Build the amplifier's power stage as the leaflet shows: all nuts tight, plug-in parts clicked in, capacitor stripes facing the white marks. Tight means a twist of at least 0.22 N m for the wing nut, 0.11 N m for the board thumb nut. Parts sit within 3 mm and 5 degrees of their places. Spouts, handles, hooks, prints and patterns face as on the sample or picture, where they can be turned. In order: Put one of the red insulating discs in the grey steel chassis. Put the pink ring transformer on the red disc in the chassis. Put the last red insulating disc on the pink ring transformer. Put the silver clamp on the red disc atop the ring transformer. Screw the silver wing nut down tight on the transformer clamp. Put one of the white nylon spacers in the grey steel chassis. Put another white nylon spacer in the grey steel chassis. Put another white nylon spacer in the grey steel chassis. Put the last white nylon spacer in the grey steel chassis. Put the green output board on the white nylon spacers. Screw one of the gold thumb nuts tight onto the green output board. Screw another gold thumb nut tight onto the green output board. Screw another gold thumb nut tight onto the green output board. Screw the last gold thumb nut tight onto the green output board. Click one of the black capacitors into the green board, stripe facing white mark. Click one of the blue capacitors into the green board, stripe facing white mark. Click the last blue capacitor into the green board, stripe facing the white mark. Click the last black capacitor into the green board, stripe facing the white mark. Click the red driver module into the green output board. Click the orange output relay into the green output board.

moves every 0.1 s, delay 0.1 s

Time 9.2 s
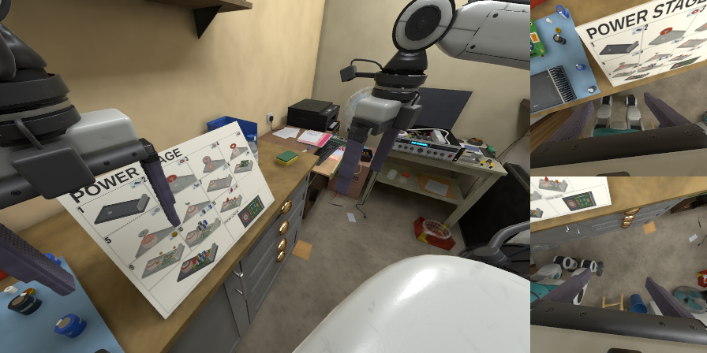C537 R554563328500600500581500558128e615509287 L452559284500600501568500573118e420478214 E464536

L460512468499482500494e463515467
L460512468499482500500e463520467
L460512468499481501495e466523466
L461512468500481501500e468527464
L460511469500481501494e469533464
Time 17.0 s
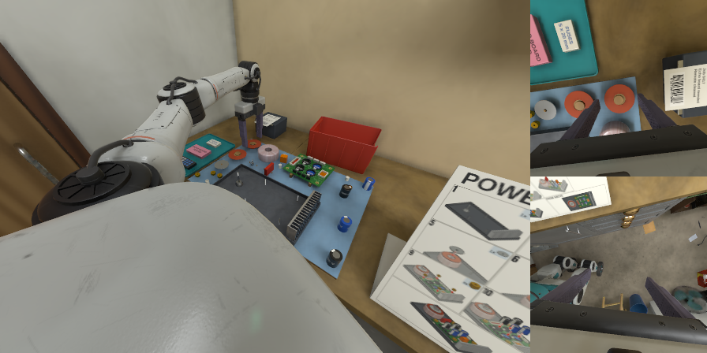C543 R598560166500600500553500415128e553507107 L488603419500600500561500579088e453540352 E558542

hold
L501500501
hold
L501500500
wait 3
L500503501
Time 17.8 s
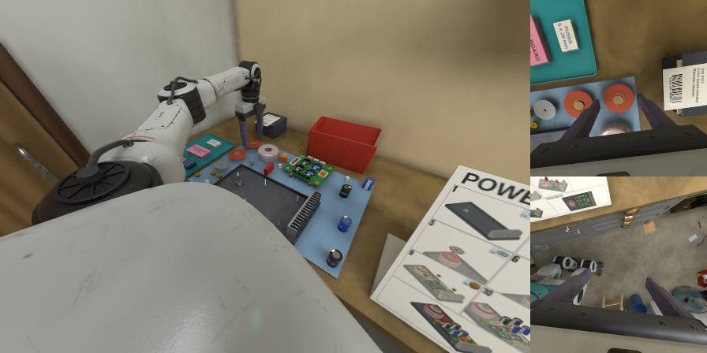C543 R598560166500600500553500415128e553507107 L488603419500600500561500579088e453540352 E558542

L500506501
L500509500
L500511500
L500508500499499500500
hold
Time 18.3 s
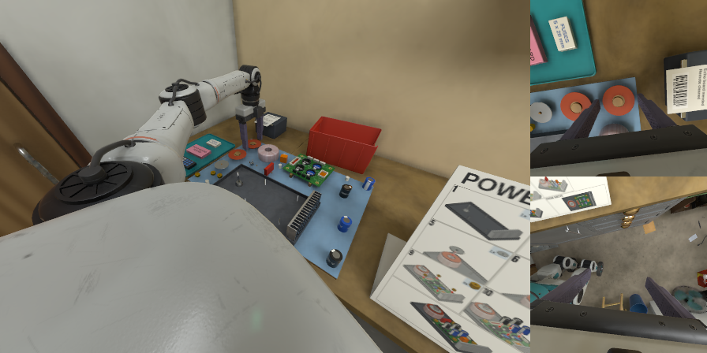C543 R598560166500600500553500415128e553507107 L488607419500600500561500579088e453541352 E558542

L501500500500500500500
L500499500500501500484
hold
L501500500500500500500
hold
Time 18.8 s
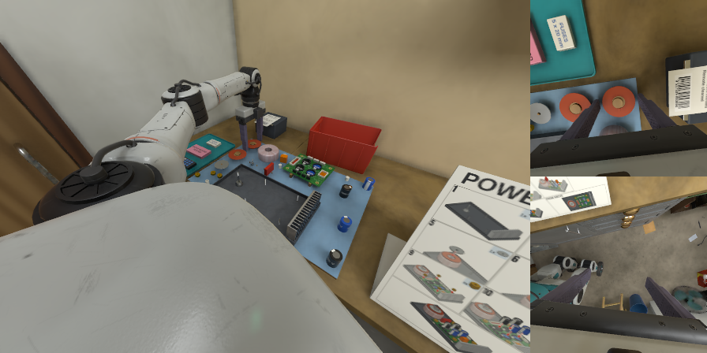C543 R598560166500600500553500415128e553507107 L488608419500600500561501580088e455541352 E558542

L500500500
hold
hold
hold
L501490501
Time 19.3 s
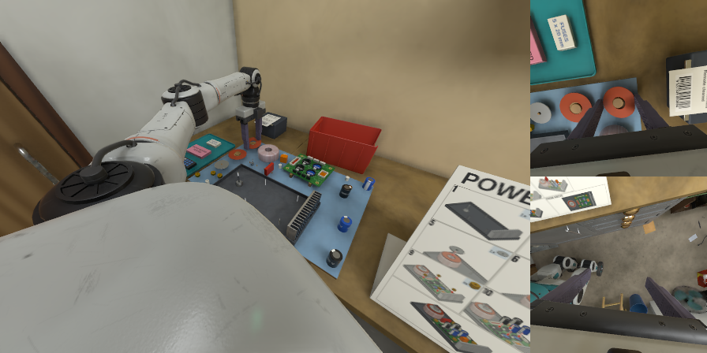C543 R598560166500600500553500415128e553507107 L488608419500600499560501580072e455541352 E558542

L501480499
L499476487500499500500
L496475473
L493479459500498500500
L493485450500498500500
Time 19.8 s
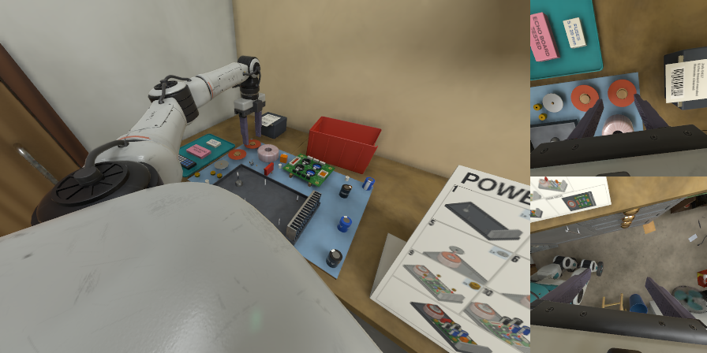C543 R598560166500600500553500415128e553507107 L487598413500600500560500580072e447539351 E558542

L492489445499498500500
L492490444499498500500
L492491445499497500500
L493491444498497500500
L493492444498498500500
